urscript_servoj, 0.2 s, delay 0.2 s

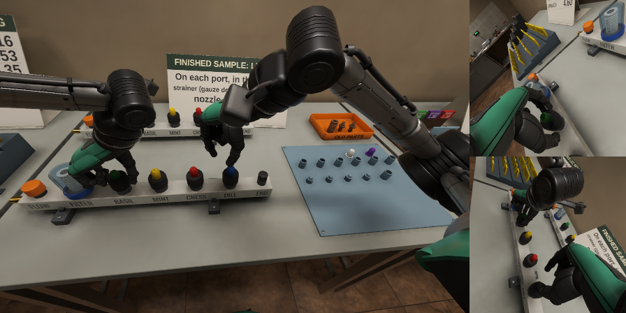R joints 71 53 -42 137 73 -90 37, 393 -97 167, 0 0 -100, 82 57 0, 13, tips 15 27 125, 15 67 125, 7 43 74, -10 40 66, -22 39 60. L joints 125 25 -115 109 89 -102 147, 463 115 88, 0 -1 -100, -33 -94 1, 44, tips 15 -17 124, 24 -76 125, 6 -77 125, -10 -40 66, -22 -39 60. Torso joints 220. Base. Head -19 36. Camera 150 -28 408, 67 -26 -69, -32 -95 5
servoj([1.2424, 0.9335, -0.7361, 2.3978, 1.2702, -1.5753, 0.6541]) # right
rq_move(221) # right
set_thumb([0.015, 0.027, 0.125]) # right
set_index([0.015, 0.067, 0.125]) # right
set_middle([0.007, 0.043, 0.074]) # right
set_ring([-0.010, 0.040, 0.066]) # right
set_little([-0.022, 0.039, 0.060]) # right
servoj([2.1798, 0.4389, -2.0002, 1.8969, 1.5593, -1.7750, 2.5705]) # left
rq_move(138) # left
set_thumb([0.015, -0.017, 0.124]) # left
set_index([0.024, -0.076, 0.125]) # left
set_middle([0.006, -0.077, 0.125]) # left
set_ring([-0.010, -0.040, 0.066]) # left
set_little([-0.022, -0.039, 0.060]) # left
set_torso([0.220])
set_base([0.000, 0.000, 0.0000])
set_head([-0.3304, 0.6198])

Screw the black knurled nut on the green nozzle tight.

servoj([1.2464, 0.9302, -0.7352, 2.3966, 1.2722, -1.5784, 0.6556]) # right
set_little([-0.021, 0.039, 0.060]) # right
servoj([2.2508, 0.3008, -2.1262, 1.6993, 1.8663, -1.7794, 2.8385]) # left
set_thumb([0.016, -0.017, 0.124]) # left
set_little([-0.021, -0.039, 0.059]) # left
set_torso([0.219])
set_base([0.000, 0.000, -0.0001])
